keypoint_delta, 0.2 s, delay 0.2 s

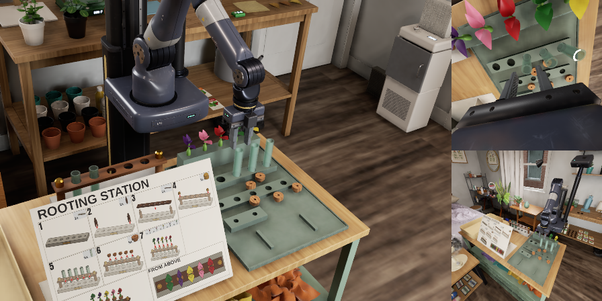R 116 874 1286, 0 100 0, 85 0 53, 39. Base. Camera 1019, 5 58 82, 100 -8 0

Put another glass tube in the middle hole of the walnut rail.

R499517499499500500499500500
